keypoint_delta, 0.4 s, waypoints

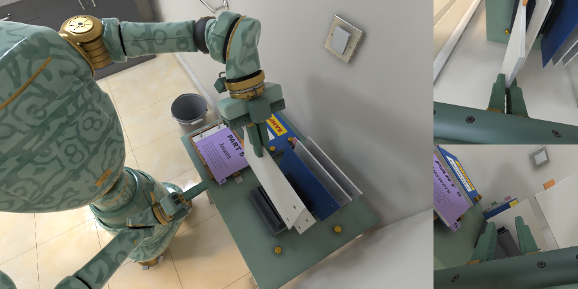R -93 624 245, 86 -11 50, 3 -97 -26, 30. L 57 399 231, 22 84 -49, 91 0 41, 5. Base. Camera 750, -7 85 53, 100 8 0

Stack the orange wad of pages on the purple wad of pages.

R479494463467463543478474519 L453503528458471444463472462 B500500500
